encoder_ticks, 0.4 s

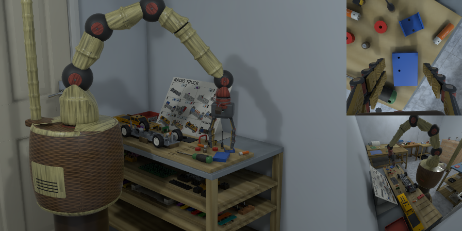R joints 60 26 34 81 0 39 -72, 332 -528 82, 0 1 -100, 20 -98 -1, 72. Torso joints 250. Camera -1469 -1260 697, 85 46 -25, 47 -88 -1
2735,2344,2438,2966,2051,2496,1230,72,250

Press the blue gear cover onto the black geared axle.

2734,2353,2445,2963,2049,2475,1239,72,250
